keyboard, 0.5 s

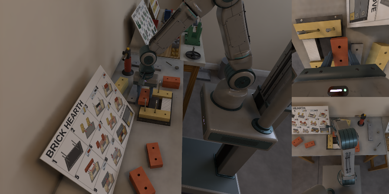R 31 613 678, 0 100 1, -99 0 16, 48. Base. Camera 683, 4 68 73, 100 -6 0

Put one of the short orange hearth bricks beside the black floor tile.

> a1 f16 s1 x10
